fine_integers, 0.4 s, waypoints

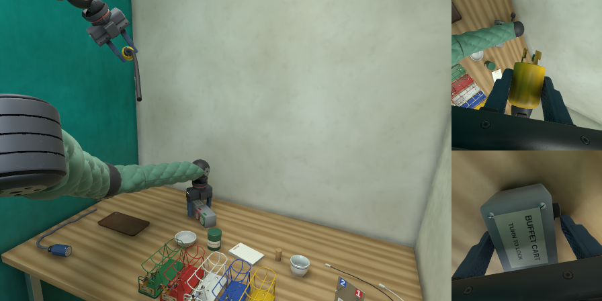R 742 -865 19, 0 0 -100, 4 -100 0, 85. L 614 -548 712, 23 -61 -76, -7 -79 61, 37. Camera -441 -297 747, 82 -48 -31, -49 -87 4
74236,-86510,1942,-31403,-579,-43,8520,61403,-54820,71238,24594,71,3217,3667

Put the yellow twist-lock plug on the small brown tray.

74208,-86113,10058,-31539,-505,65,8520,61402,-54860,71251,24606,82,3174,96
